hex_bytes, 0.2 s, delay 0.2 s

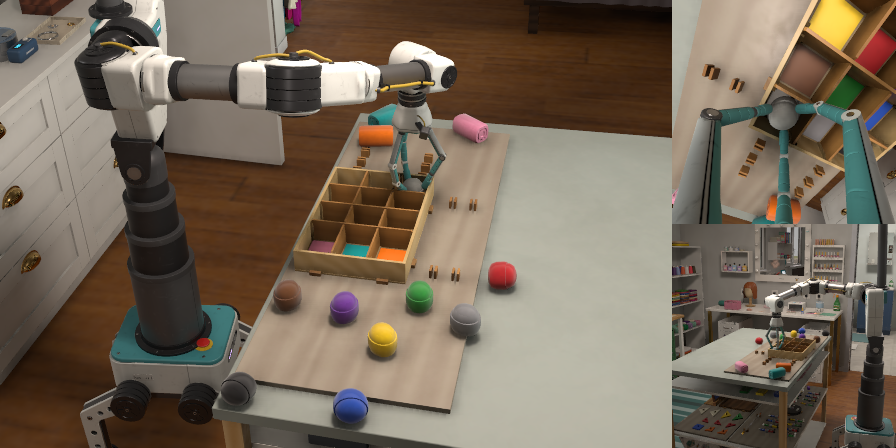R 121 1094 1770, 0 100 0, -97 0 26, 41, tips 0 -26 198, 23 13 198, -24 14 199. Base. Camera 1158, -2 56 83, 100 4 0

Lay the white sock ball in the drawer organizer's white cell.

8008007B5800800800B6A8007EE80880F8027FE800800800800800800
